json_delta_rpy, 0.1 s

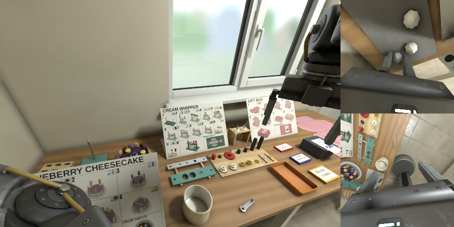R 527 1 1168, 0 0 -100, 0 -100 0, 110. L -144 531 763, -9 -3 -100, 24 -97 1, 27. Base. Camera 120 59 1357, 67 57 -47, 64 -77 0

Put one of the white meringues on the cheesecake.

{"left": {"grip": 0.22}}
